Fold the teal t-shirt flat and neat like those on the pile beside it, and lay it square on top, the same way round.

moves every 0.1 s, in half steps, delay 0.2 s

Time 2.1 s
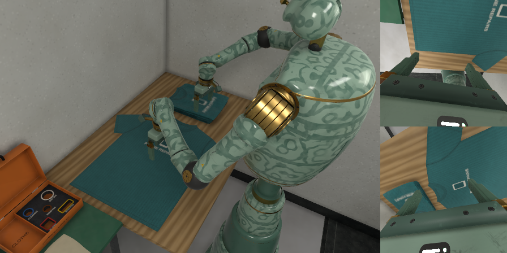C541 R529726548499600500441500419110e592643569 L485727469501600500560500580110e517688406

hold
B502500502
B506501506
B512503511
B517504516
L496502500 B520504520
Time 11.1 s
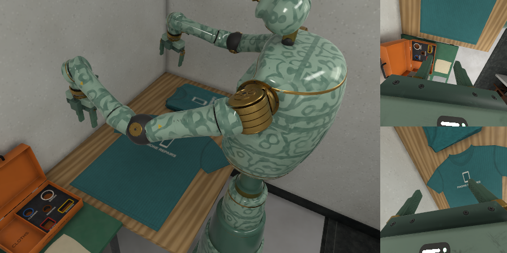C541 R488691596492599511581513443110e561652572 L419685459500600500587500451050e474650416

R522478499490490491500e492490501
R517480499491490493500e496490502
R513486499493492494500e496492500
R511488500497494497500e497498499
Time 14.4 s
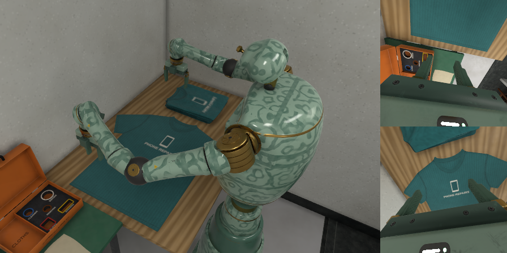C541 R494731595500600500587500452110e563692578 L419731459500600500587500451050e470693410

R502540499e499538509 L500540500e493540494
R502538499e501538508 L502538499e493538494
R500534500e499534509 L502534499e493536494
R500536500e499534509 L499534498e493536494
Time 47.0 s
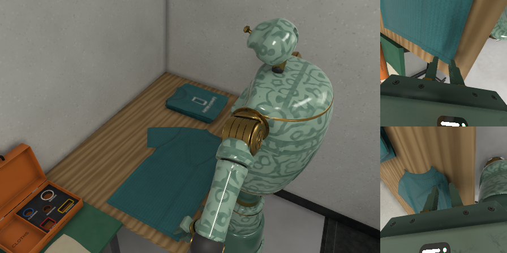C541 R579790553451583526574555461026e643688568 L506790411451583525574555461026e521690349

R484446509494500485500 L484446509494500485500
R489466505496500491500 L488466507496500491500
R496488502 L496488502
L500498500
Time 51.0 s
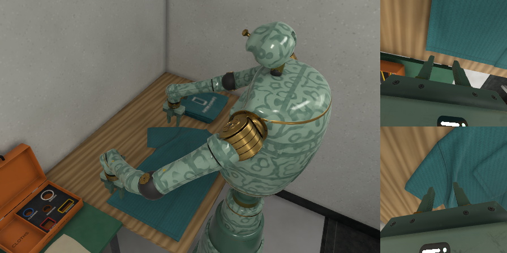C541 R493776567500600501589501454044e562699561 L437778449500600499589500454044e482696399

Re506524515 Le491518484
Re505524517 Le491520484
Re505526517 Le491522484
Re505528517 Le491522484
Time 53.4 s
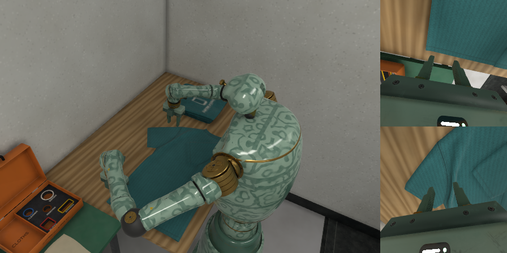C541 R493775567500600501589501454044e562732585 L437778449500600500589500454044e468726383

Re490514517 Le488520497
Re491512515 L502500499e490518498
R500500500e493510509 Le492514497
Re493508509 L500502500e493512499
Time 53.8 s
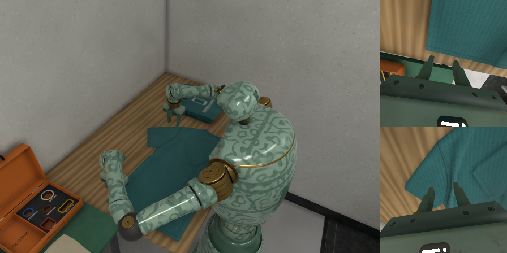C541 R493776567500600501589501454044e561735589 L437778449500600500589500454044e465730383

Re495506509 L500502500e493510499
Le495510498
hold
R502502499e497504503 Le497506499
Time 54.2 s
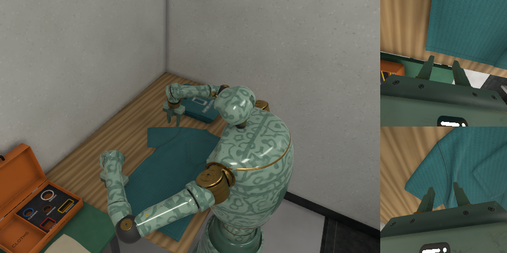C541 R493776567500600501589500454044e560737591 L437778449500600500589500454044e464732382

Re496506502
hold
hold
hold
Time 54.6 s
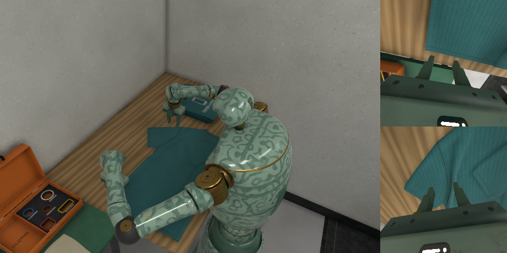C541 R493776567500600501589500454044e559738591 L437778449500600500589500454044e463733382

hold
R500500500
hold
R490504502 L498504501
R471512508 L495510504
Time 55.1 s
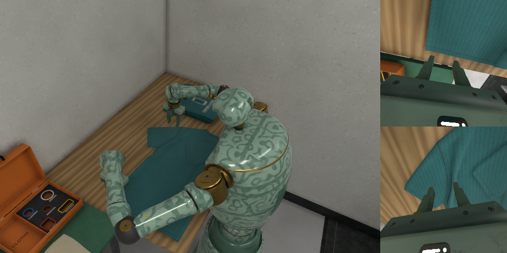C541 R493776567500600501589500454044e559738591 L437778449500600499589500454044e463733382

R456520514 L490518507
R447524518 L489522509
R442526518 L491524508
R441528519 L488526507
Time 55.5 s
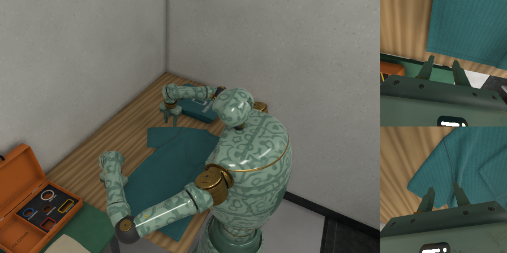C541 R486779570501600500589500454044e553740587 L435781450500600499589500454044e463735384

R442530518 L489526509
R447532518 L491528508
R451532517 L490528507
R458530514 L492528506
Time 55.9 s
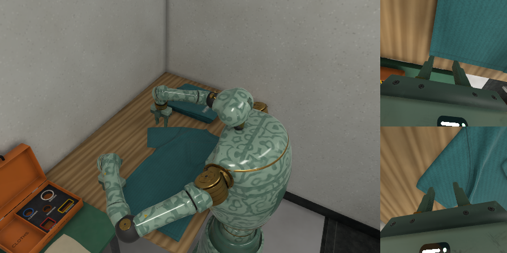C541 R473786574501600500589499454044e543743579 L433787452500600499589499454044e463739387

R467530510 L493526505
R477528508 L495524504
R485522506 L499520503
R491518504 L500516500
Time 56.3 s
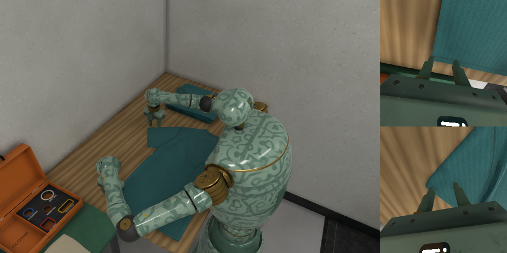C541 R465793577501600500589499454044e536744573 L431793453500600499589499454044e463742389

R496512502 L500510500
hold
hold
hold
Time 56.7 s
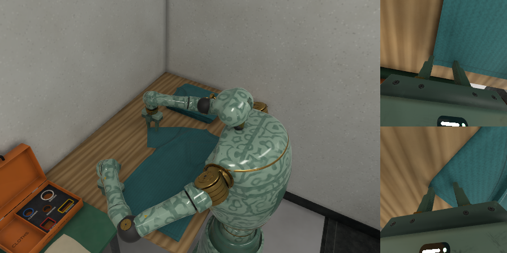C541 R463796577501600500589500454044e535745571 L431797454500600499589500454044e463743389

hold
R500502500 L502502499
R500504500 L501504497
R501506497 L501506497
R501506497 L501506497
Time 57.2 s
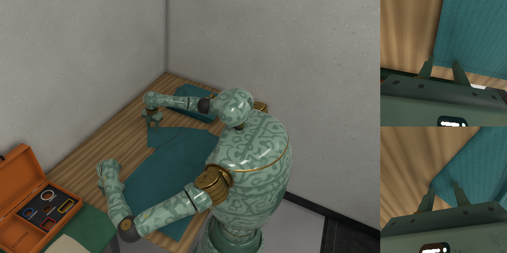C541 R463797577500600500589500454044e535745571 L431797454500600499589500454044e463743389

R500508500 L501508497
R500508500 L501508497
R502506499 L501506497
R502504499 L501506497
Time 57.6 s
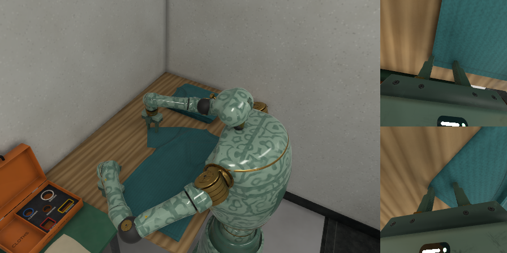C541 R463799577500600500589500454044e535745570 L431799453500600499589500454044e464744389

hold
hold
R502504499500500500496 L502502499500500500496
R504504498500500500490 L504502498500500500491
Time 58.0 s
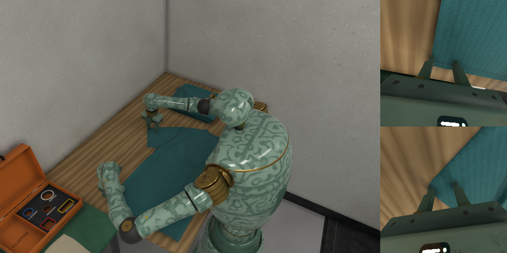C541 R463799577500600500589500454044e535746570 L431800453500600500589500454044e464744389

R506504498500500500496 L505502496
R506504498499500498497 L505502496500500500497
L506502498
R504504498500500500497 L506504498500500500496
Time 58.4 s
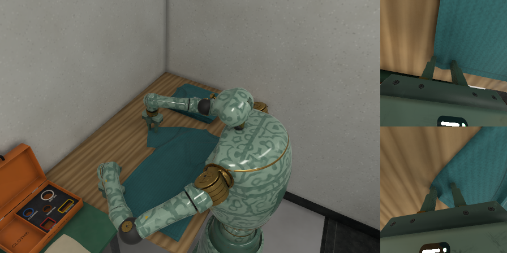C541 R464799577500600500589500454031e536746571 L432800452500600500589500454032e464744388

R506504498 L506502498
R506504498500500500495 L506502498500502500496
L506504498
R504504500499500498496 L506502498500500500496
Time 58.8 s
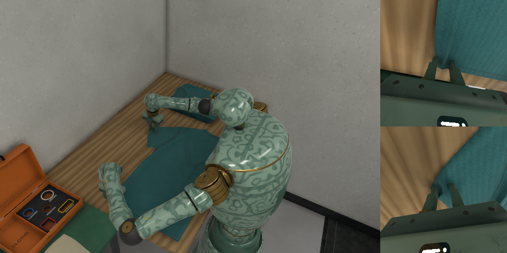C541 R464799576500600501589501454024e537747572 L432800452500600500589500454024e465744387

R506504499 L506502498
R506504499500500500496 L506504498500500500496
R506504498 L506502498
R504504498500502500496 L506502498499500498496
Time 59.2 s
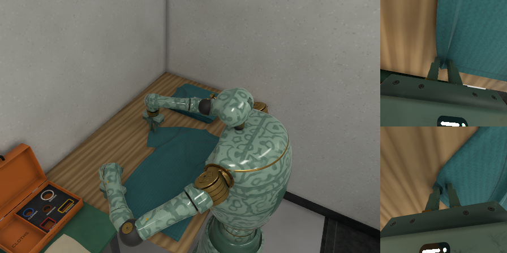C541 R465799576500600500589500454016e537747572 L433800452500600500589501454016e465744386

R504504498 L506504498
R506504498499500498496 L506502498500500500497
L507502497
R504504498 L506504498500500500497
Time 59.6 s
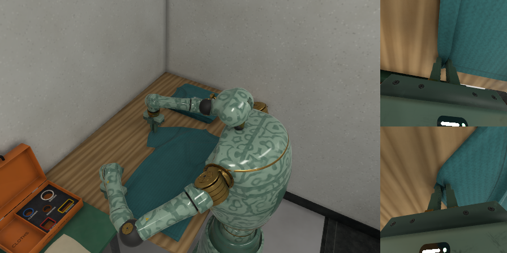C541 R465799576500600500589500454008e538747572 L434800451500600500589500454010e465744386

hold
L502504499500500500504
R502504499500500500495 L502504499499500498495
R504504498 L504504498
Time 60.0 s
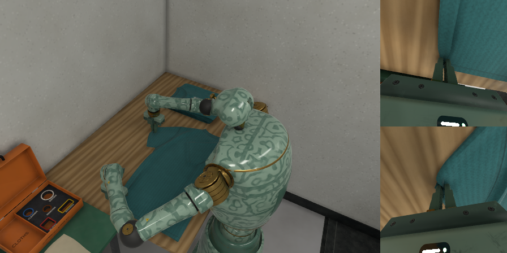C541 R466799576500600500589500454008e538747573 L434800451499600500589501454007e465744385

hold
hold
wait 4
R504486498 L504496498
R504470498 L504488498501500502500
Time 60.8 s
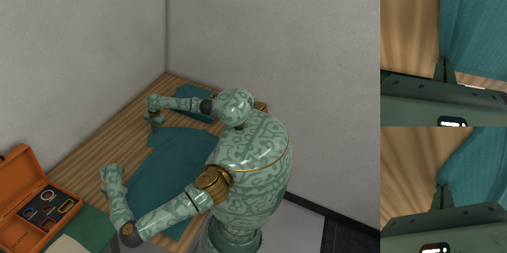C541 R466799576500600500589501454004e538748573 L435800451500600500589500454004e465744385

R506456498 L504482498
R509450496501500502500 L504480498
R513448494 L504480498501502502500
R515446494 L506480498
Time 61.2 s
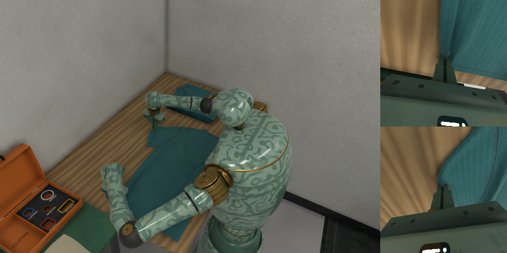C541 R467792575499600501589501454004e540745576 L435797450499600501589501454004e465742384

R521442489500500500500 L509478496501500502500
R529440486501500502500 L511478495
R536440482501500502500 L512478493501500502500
R541440478 L516478491501500502500
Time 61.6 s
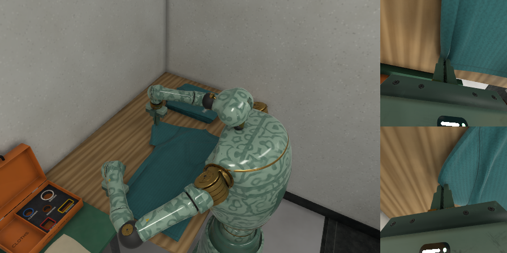C541 R471780573498600502589503454004e543740581 L437793450498600501589502454004e465740382

R546442476500500500500 L518478490501500502500
R552446473501500502500 L518482490501500502500
R557454471501500502500 L520484491502500504500
R560458468501500502500e535474526 L522484491502500506500
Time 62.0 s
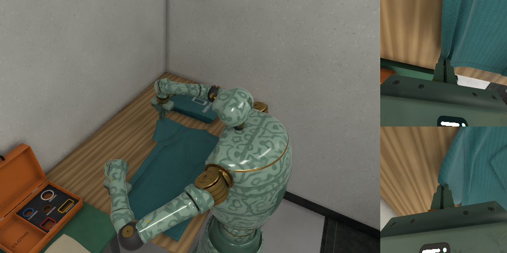C541 R480767569495600503589505454004e550732588 L440788448496600502589504454004e466737379

R562466467502500506500 L521486489503500507500
R564472466504500509500 L519490489504500509500
R561478470504500509500 L519492489505500511500
R557484471503500507500 L519492489507500510500
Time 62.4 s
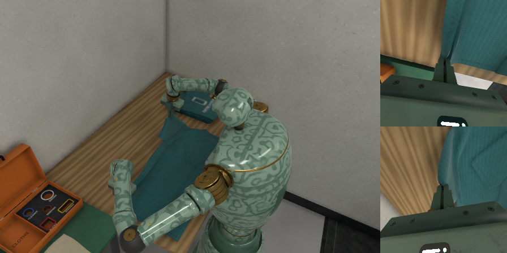C541 R492759562491599505588511454004e559727594 L444785446491600504588510454004e469735373

R553490471502500506500 L518494490506500508500
R550492474502500506500 L517498493503500507500
R543494477502500506500 L515498494503500507500
R535498481502500506500 L513498494502500506500
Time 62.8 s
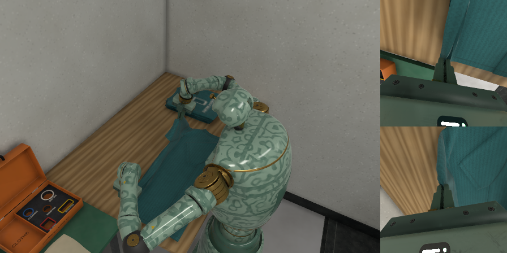C541 R504756556484598508587518455004e566724597 L448784444484598508587518455004e472734368

R521500489
R507500497 L501500497
hold
hold
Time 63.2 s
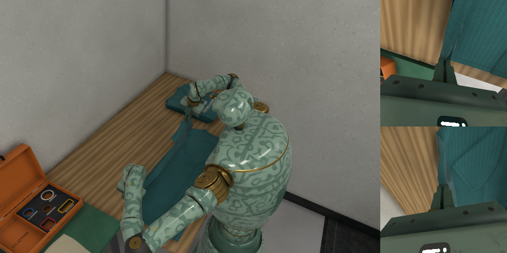C541 R511756552481598510587521455004e569723598 L450784443481598509587521455004e473733367

L502498499
hold
hold
hold
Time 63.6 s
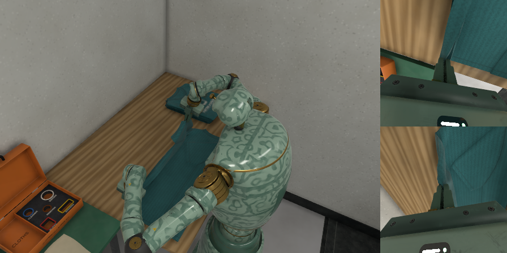C541 R511756552481598510587521455004e569723598 L450784443481598509587521455004e473733367

R501498497
hold
R500498500
hold
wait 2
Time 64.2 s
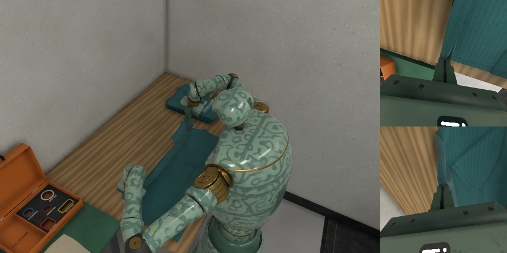C541 R510756552481598510587521455004e568723598 L450784443481598509587521455004e473733367

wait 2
R502500499 L500500500
hold
Re500506496 Le504498500
R500500500
Re504500494 L502500499e506490499
Re507496495 Le508488499
Re508494494 Le508486499
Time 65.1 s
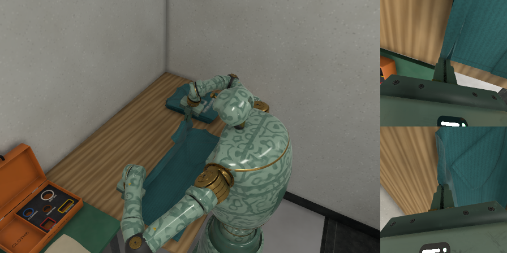C541 R510756552481598510587521455004e569723597 L450784443481598509587521455004e474732367

R502502499e509496492 L502502499e509486501
Re511496491 Le509484501
Re511494491 Le509482501
Re511494491 Le509482501
